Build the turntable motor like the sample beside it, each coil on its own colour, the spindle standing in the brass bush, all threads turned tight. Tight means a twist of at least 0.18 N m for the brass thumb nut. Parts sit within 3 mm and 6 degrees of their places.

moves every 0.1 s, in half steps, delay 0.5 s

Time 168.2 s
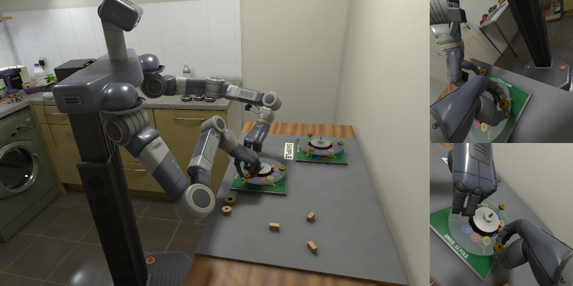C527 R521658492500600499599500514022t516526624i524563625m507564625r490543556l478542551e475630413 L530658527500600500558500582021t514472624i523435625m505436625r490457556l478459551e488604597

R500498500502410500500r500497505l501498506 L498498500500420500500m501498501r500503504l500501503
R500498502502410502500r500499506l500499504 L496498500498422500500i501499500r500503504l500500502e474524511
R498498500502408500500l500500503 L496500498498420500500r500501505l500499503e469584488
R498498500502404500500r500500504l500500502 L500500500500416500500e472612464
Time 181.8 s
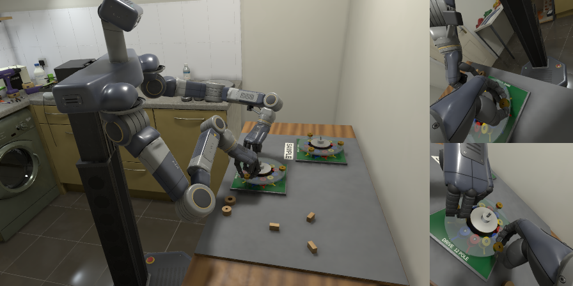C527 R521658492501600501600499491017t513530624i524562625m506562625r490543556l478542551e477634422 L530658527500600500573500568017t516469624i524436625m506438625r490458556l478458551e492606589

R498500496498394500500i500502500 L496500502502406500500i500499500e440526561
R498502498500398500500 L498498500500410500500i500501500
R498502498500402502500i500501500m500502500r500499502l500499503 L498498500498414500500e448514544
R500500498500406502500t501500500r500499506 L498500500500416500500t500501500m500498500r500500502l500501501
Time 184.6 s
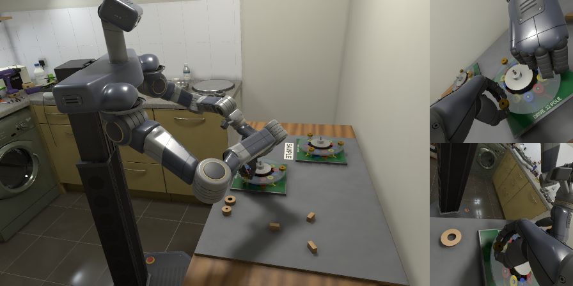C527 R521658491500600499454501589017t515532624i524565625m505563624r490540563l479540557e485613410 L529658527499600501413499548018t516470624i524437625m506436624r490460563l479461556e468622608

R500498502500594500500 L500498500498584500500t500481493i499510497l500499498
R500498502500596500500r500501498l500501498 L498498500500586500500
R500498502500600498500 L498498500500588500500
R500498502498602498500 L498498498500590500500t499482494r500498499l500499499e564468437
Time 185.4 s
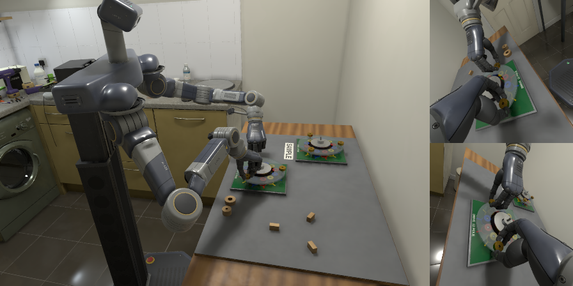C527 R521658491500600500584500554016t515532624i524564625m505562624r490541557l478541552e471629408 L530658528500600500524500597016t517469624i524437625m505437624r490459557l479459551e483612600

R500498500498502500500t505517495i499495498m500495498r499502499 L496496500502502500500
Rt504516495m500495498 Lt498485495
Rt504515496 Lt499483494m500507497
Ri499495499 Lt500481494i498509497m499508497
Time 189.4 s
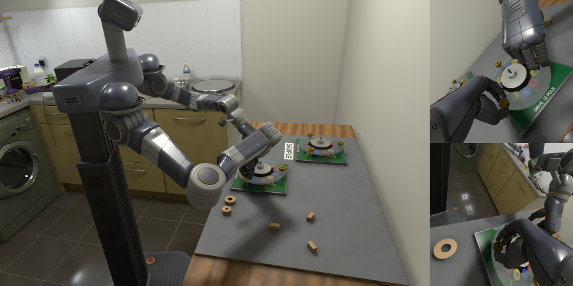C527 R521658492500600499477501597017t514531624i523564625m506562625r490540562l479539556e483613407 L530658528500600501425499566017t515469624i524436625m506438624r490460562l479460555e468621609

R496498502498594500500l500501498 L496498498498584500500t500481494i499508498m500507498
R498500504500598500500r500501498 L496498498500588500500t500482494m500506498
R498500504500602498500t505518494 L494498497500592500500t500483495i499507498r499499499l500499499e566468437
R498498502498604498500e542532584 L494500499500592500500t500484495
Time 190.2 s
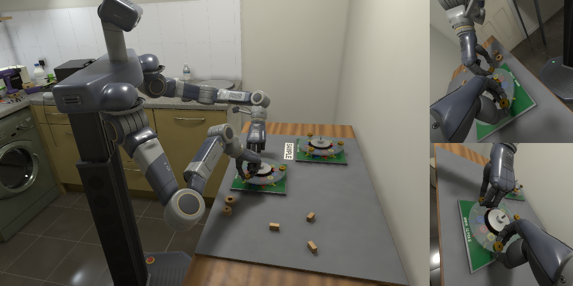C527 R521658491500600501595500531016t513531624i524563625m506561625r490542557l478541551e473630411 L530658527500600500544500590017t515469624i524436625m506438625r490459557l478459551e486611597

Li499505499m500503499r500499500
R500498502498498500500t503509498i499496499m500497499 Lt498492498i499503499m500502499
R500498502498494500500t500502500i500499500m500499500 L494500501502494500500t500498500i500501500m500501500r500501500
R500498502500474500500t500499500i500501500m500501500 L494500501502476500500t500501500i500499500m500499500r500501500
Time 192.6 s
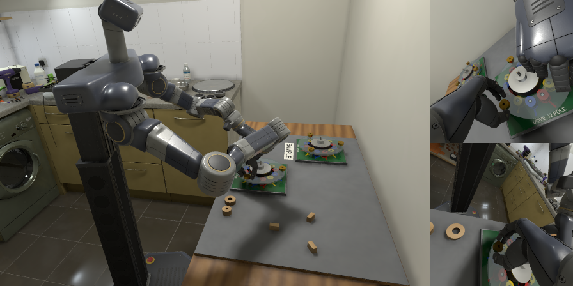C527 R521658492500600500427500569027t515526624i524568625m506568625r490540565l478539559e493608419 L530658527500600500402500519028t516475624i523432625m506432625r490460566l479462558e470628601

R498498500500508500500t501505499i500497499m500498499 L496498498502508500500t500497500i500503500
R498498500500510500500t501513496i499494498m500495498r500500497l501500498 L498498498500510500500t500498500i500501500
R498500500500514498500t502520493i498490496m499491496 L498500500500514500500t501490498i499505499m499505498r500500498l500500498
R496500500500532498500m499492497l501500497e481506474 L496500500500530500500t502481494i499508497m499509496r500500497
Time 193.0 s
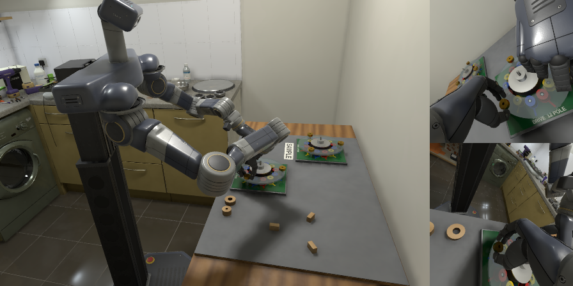C527 R521658492500600500428500569023t515528624i524566626m506566625r490540566l478539559e493608419 L530658527500600500402500520024t515473624i523434625m507434625r490460566l479461559e469628601

R496498500500568500500t503519494i498489497m500492497r500500497 L496500500500560500500t502479493i499510497m499510496l501500497
R498498500500594500500t504520493i498488497m500491497l500500498e443522437 L496500500500584502500t501481494r500500497
R498498500502602498500t503515496i499491498m500494498r500500497l500500498 L498498500500590502500t500486496i499507498m500508497r500500497l501499498
R498498500502600498500t503513496i499492498m500495498r500500497l500501498e446512449 L498498500498590500500t500486496i499508498l501500498
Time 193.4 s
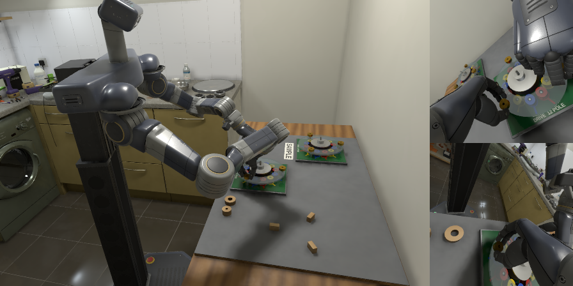C527 R521658492500600499434501575017t514531624i524564625m506563625r490540564l479540558e492609417 L530658527500600501404500528020t515471624i523436625m506437625r490460566l479461559e469627602

R496500500502598500500t503514496l500501498e449536474 L498498500498588500500t500484495i498509498m500509497r500500497l500500498
R496500500500598502500r499501497l500501498e449570504 L496498500498586500500l500500498
R498498502500596500500t503513496i498493498l500501498 L496498500498586500500t497488496i499507498m501507498r500499497l500500498
R498498502500596500500t504512497m500495498l500501498 L496498500498586500500t496489497m501506498l500499498
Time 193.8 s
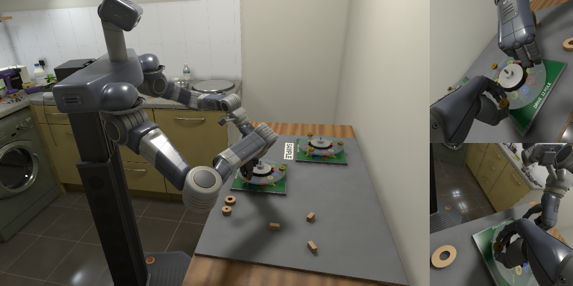C527 R521658491501600499491501600017t514531624i524563625m506562625r491540561l479540555e481613405 L530658528499600501433498574017t516469624i524437625m505438625r490460562l479460556e468620609

R498500500500598500500t504511497i499494498r500501499 L496498500500588500500t495488496
R500500500498602500500t505511497m499496498 L498498500500590500500t494487496r499499498l500499499
R500498502498604500500t506511497i499495498r500502499 L498500500500592500500e564466433
R498498502500596500500t508511498e545518580 L498498500500582500500
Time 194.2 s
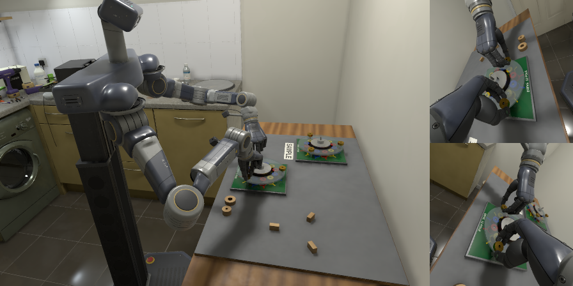C527 R521658491500600500560500580017t513531624i524563625m506563625r490541557l478541552e470624403 L530658527500600501492499600017t519469624i523437626m505438625r491460559l479460553e476615606

R498498502500558500500t510513497 L496498502500550500500t495488496r500498499l500499499
Rt512517495i498493498m500497499 L494498501
Rt508517495 Lt494489497m500503498
Lt493489497i499506498
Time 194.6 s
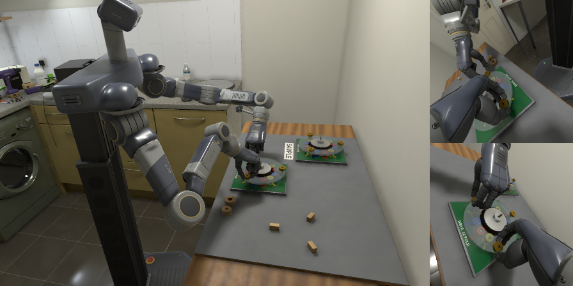C527 R521658491500600500599500517017t510530624i524562625m506562624r490542556l478542551e473634416 L530658527500600500556500583016t517470624i524437625m506439625r490459557l479459552e488610594

Rt505512497i499495499 Lt495493498i499504499m501502499
Rt501503500i500498500m500499500 Lt499498499i500501500m501501500
R498500500498496500500t500499500i500501500m500501500 L494498501500496500500t501501500i500499500m500499500
R498500500498492502500t500498500i500502500m500502500 L494498503500492500500t501502500i500498500m500497500
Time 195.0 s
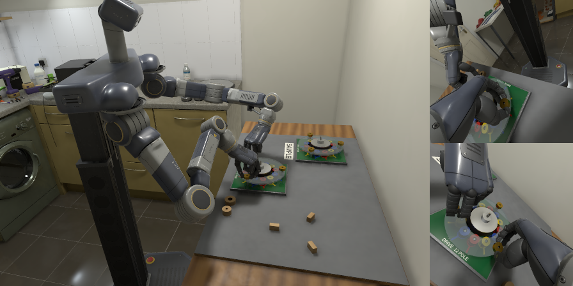C527 R521658491500600501600500492017t514530624i523563625m506561624r490543556l478542551e476634421 L530658527500600500573500569017t517470624i524437625m505440625r490457556l478458551e492607589

R498500500498484502500t501497500i500504500m500504500 L496500503502482498500t500502500i500496500m500496500
R498502500498456500500e489484460 L498500502502456498500t500502500i500496500m500497500
R498502500498432500500 L498500502500432500500
R496500500500422502500m500501500r500499502l500499501 L498500502500422500500t500500499e449524556
R496498500500420500500m500502501r500497503l500498504 L498498500500420498500m500499500r500500501
R498498498500420500500t501500500r500498506l500499503 L498498500500420498500t499500500m500497500r500502504l500502504
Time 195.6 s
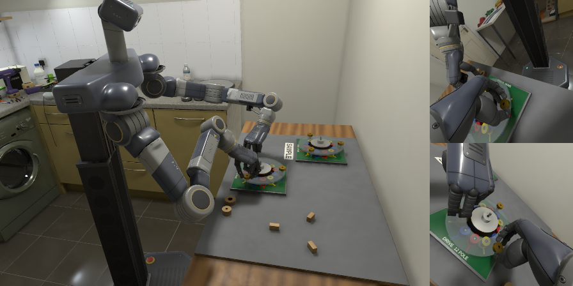C527 R521658491500600501600500496022t513527625i524565625m506563624r490543556l478542551e476634420 L530658527499600500570500572022t518473624i524435625m505437625r490457556l478458551e491608591

R498500500500428500500i500501500r500500504l501498503e501456462 L498498500498428500500t498501501m501497500r500501503l500501503e455514535
R500498500502456500500m501501500r500500503l501499504 L498498500498458500500r500502506l501502506
Rr500500502l501499504 Ll500500503
Rr500500502l500501503 Lt499500500r500500504l500500503
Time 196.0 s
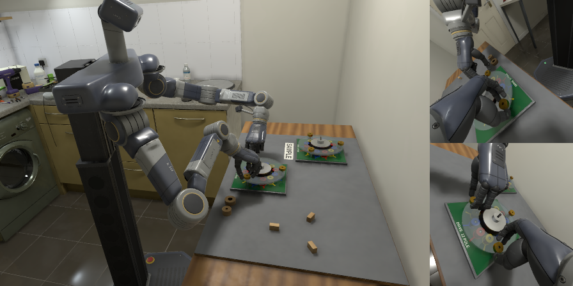C527 R521658492500600499589500545026t514525625i524567625m506566624r490542557l478541552e471628407 L530658528500600501526499597025t517474624i524432625m505435625r490457556l478458551e480613602

Rr500500502l500500502 L498500500500500500500r500500502l500500502
Rr500500502 Lr500500502
Rr500500502 Lr500500502
Lr500500502l501500501
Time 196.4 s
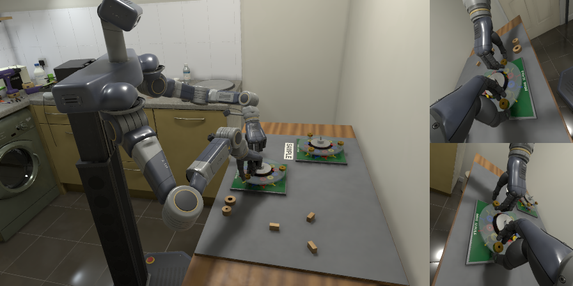C527 R521658492500600500563500578027t515525625i524568625m506568625r490541562l479539557e471622402 L530658527500600500484500599028t516475625i524432625m506432625r490459561l478460556e474615607

R496500500r500500501 L496498500
Lr500501501
Ll500501501
hold
hold
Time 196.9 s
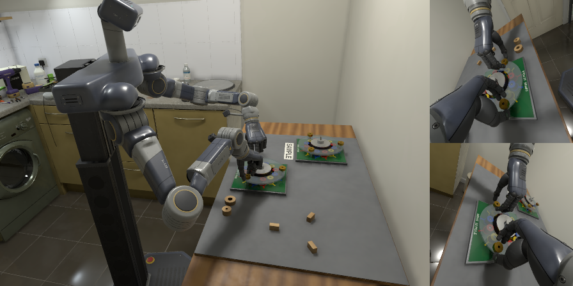C527 R521658492500600500563500578028t515525625i524568625m507568625r490541566l479539559e471622402 L529658527500600500484500599028t515475625i524432625m506432625r490459566l479460559e474615607

R498498500500502500500t500506500i500495500m500495500 L498498500500502500500t500495500i500505500m500505500
R498498500500504500500 L498498500500504500500
R498498502500504500500t500506500i500494500m500495500 L498498500500504500500t500495500i500505500m500505500
R498500502500504500500t500502500m500499500 L498498500500504500500t500498500i500505500m500501500
R498500500500506500500t502516495i499493498m499493497r500500499l500500499 L498500500500506500500t500492498i499503499m500505498r500500499l500500499
R498500500500506500500t504531487i498487495m499487494r500500497l501500497 L500500500500508500500t502477492i498510497m499512495r500500497l501499498
R498500500500508500500t505538482i497483493m499483492 L500498500500508500500t503471488i497512495m499514493l501500497
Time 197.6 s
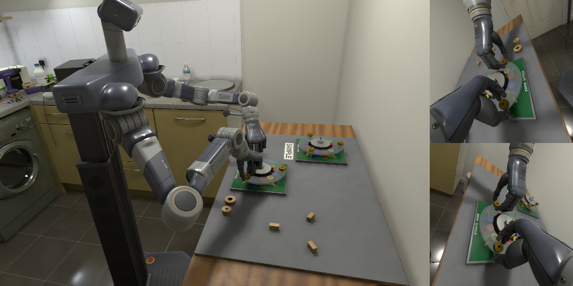C527 R521658491500600500564500577021t515529625i524565626m507565625r490540566l479539559e471622402 L529658527500600500486500599021t515472625i524435625m506435626r490460566l479461560e474615607

R498498502500516500500r500500497l501501497 L498498498500516500500r500500497l501499497
R500498502500548500500t505537482i497481493m499481492r500500497l501501497 L500498498500548500500t503470487i498514495m500515493r500500497
R500498502500582500500t506536483i497482493m499482492 L500498500500582500500t503465483i498516493m499517492r500500497l500500498
R502498500500602498500t509535484i497484494r500500497l500500498 L498498498500602500500t501464482i498518493m499518492r500500497l500500498e572464434
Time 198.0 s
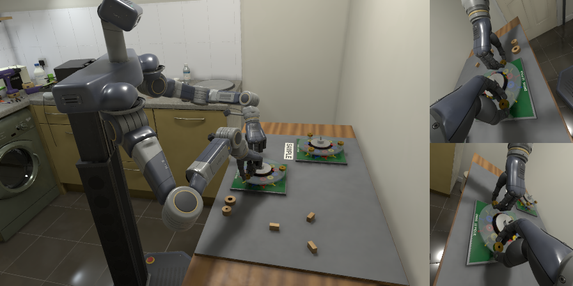C527 R521658492500600500567500574017t515531624i524562625m506563625r490540565l479539558e471623402 L529658527500600500490500600017t515470624i524438625m506436625r490460565l479461559e475615607

R502498498498612498500t512531487i496487495m501484493l500500498e543534592 L496498498500610500500t497465482i497519492m500516492r500500497l500500498
R500498496498584498500t514528489i497490496m501487494r500501497l500500498 L496496500500580500500t494466483m501514493l500499498
R500496496498538498500t515525491i497491497m500488495l500501498 L494496499500534500500t490469485r500499497l500499498
Rt517523492i497492497 Lt487471486i496518493m501513494l500499498
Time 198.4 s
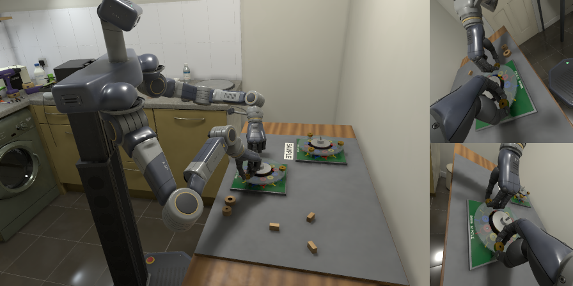C527 R520658492499600500588501547014t509533624i525560625m505563625r490540561l479540555e471628408 L530658527500600500525500597014t521468624i524438625m506438624r490460562l479460556e482613601

Rt517520493i497493497m499490495r499501498 Lt485472487i496517493m501512494l500499498
R498498500500500500500t514518494i498493497m500491496 Lt490475489i497515494m501510495r499499499
Rt506508499i499496499m500496499r500501500 Lt495489497i499507498m501504498r500499500l501500500
R498498502500498500500t498500500i501499500m500501501r501499501 L496496500502498500500t501500500i501500500m500499500r500500501l500501501
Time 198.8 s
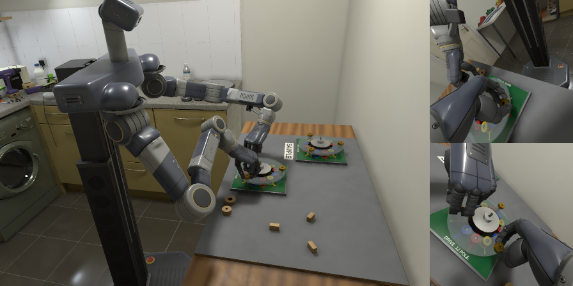C527 R521658492500600500600500493014t506533623i524560625m507563625r490541558l479540553e477633421 L530658527500600500572501569010t527465622i525438625m504440624r490460559l479460553e492607590

R498498502500496500500t498499500i500501500m500503501 L496496500502496500500t500501500i500498500m500498500
R496498502500494500500t499498499i500502500m500504500 L496498500500496500500t500502499i500497500m500497500
Rt500497500i500503500m500505500 L498500500500496500500t499503499i500496500m500496500
R498498500500496500500t504490500i500509500m500509500r500499502l500499502 L498498502500494500500t495511500i500490500m500489500r500500502l500500502
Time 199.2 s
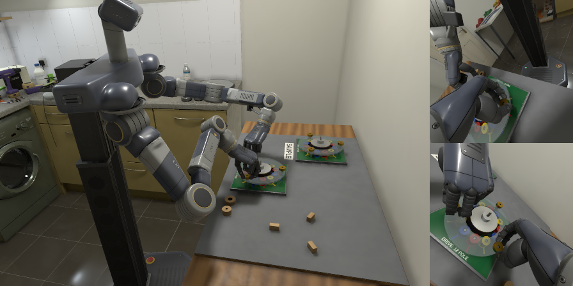C527 R521658491500600500600500492015t508532624i524562625m506562625r490542556l479541551e477633421 L530658527500600500573500569011t527465623i524438625m504441624r490459557l478459551e492607589

R502486500500492500500t506491501i500509500m500506500l500499505 L500482504500494500500t490517501i500489500m501486501r500502503l501501504
R506468501500488500500t506494501i499506500r499501505l500499505 L499460506500492500500t490512502m502489501r500501505l500501503
R515464506500472500500t505498500r499500504l500500503 L502446520500474500500t493506501i499496500
R529472510500452500500t503500500r500499503l500500502e510468469 L503446539500452500500l500500502e469486557
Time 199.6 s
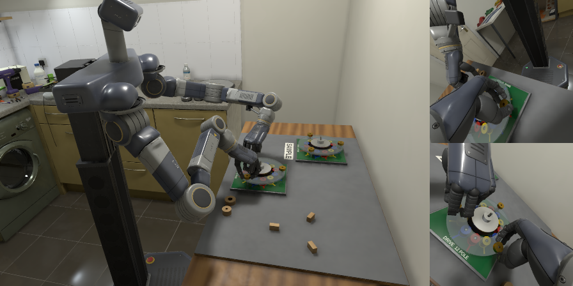C527 R521658492500600500600500495021t506529623i525564625m506566625r491541557l479541552e477633421 L529658527500600500571500571017t528469623i524435625m504437624r490459558l478460552e492607590

R537482511500440500500r500499503l500500502e505466462 L504456551500438500500t498500500r500500502e455492569
R539488513500436500500e502470466 L505470555500434500500r500500502e446502566
R539492511502434500500e505472474 L505480555500432500500l501500502e440510559
R539496511502434500500r500501502l501500501 L506486553500432500500r500500502e439510553
